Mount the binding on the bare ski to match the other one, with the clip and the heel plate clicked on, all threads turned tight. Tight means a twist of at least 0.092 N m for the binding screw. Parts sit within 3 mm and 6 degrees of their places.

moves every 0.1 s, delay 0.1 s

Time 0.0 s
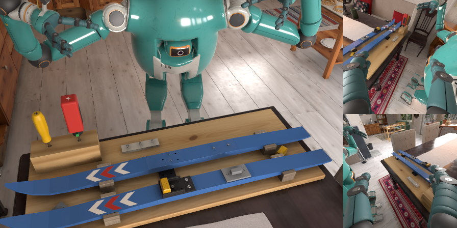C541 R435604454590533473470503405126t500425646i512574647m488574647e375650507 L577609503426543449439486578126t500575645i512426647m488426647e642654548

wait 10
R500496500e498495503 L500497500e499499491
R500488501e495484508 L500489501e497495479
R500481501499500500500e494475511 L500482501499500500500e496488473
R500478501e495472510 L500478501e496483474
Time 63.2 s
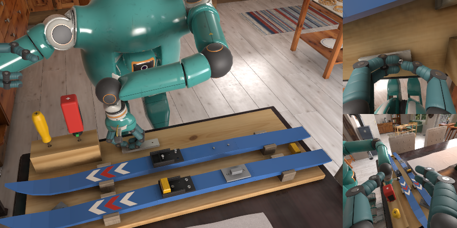C541 R418593395594533492491503400066t500458646i512541647m488541647e344635439 L466681418512599510401511501002t500511629i512491631m488493630e531612431

L502485499
L512481494
L525480489
L536482483
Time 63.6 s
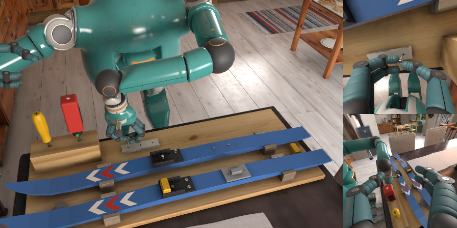C541 R418593395594533492491503400066t500458646i512541647m488541647e344635440 L468673417512599509401511501002t500511629i512491631m488493630e533608432

L542484480500499500500
L545486479
L545487480
L544487480
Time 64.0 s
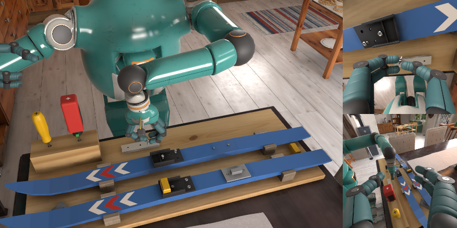C541 R418593395594533492491503400066t500458646i512541647m488541647e344635439 L485666409511599509401511500002t500511629i512491631m488493630e547604434

L542489480501499500500e523491510
L531500485
L520512491500500499500
L509515496
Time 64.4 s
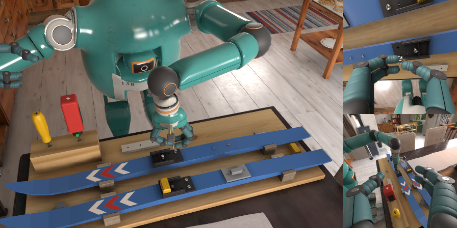C541 R418593395594533492491503400066t500458646i512541647m488541647e344635439 L503663400511599510401511499002t500511629i512491631m488493630e557601438

L503512499
L500506500
hold
L499501500
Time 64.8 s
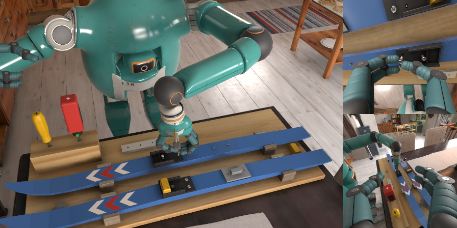C541 R418593395594533492491503400066t500458646i512541647m488541647e344635439 L505668399511599510401512500002t500511629i512491631m488493630e558604439

hold
L500500500
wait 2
L500502498
L500503497
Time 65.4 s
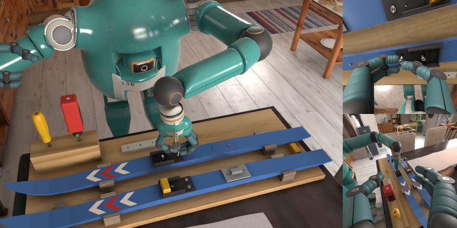C541 R418593395594533492491503400066t500458646i512541647m488541647e344635439 L505668399512599510401512500002t500511629i512491631m488493630e558604438

L499504498
L499504499
hold
hold
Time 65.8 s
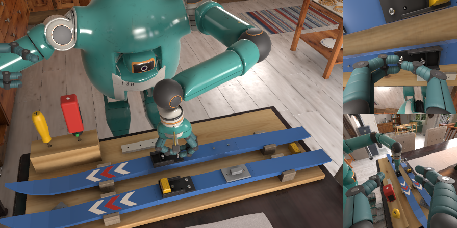C541 R418593395594533492491503400066t500458646i512541647m488541647e344635439 L505669398512599510401512500002t500511629i512491631m488493630e557605438

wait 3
L500501501
hold
L501502500
hold
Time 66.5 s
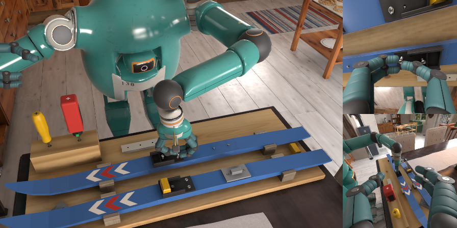C541 R418593395594533492491503400066t500458646i512541647m488541647e344635439 L505670399512599510401512500002t500511629i512491631m488493630e557605438

L500501500
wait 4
L499501500
L499503499
L500504499
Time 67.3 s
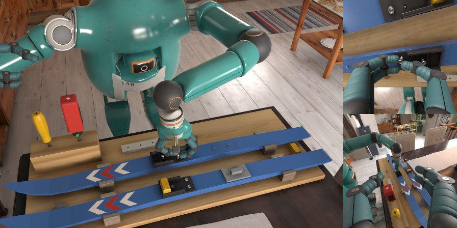C541 R418593395594533492491503400066t500458646i512541647m488541647e344635439 L505670399512599510401512500002t500511629i512491631m488493630e557606438

L500503500
hold
hold
hold
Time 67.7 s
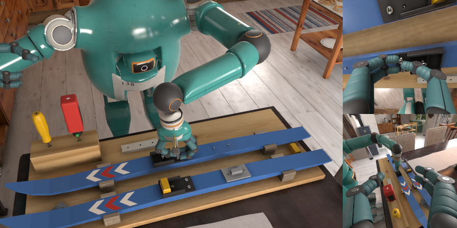C541 R418593395594533492491503400066t500458646i512541647m488541647e344635439 L505672399512599510401512500001t500510629i512491631m488493630e557606438

hold
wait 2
L499501501
hold
hold
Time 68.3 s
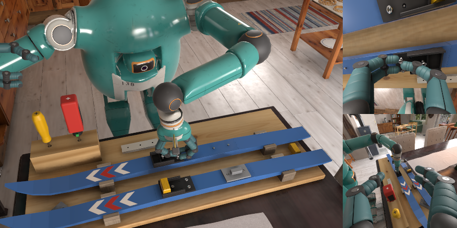C541 R418593395594533492491503400066t500458646i512541647m488541647e344635439 L505672399511599510401511500001t500510629i512491631m488493630e557606438

hold
Li500501500
L500501500t500501500i500499500m500499500
Lt500503500i500498500m500497500
